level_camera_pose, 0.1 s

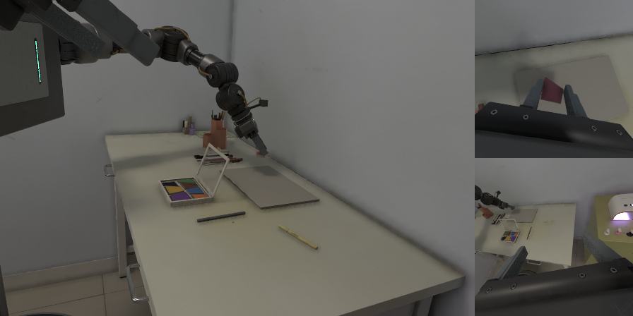R -123 4 363, 61 56 56, 67 1 -74, 110. L 107 319 1135, 58 81 0, -1 0 -100, 41. Camera 420, 2 30 95, 100 -6 0
R469501341561556556567501426110 L527580534558581500499500400041

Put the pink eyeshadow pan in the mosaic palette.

L515570529557582492484501401036
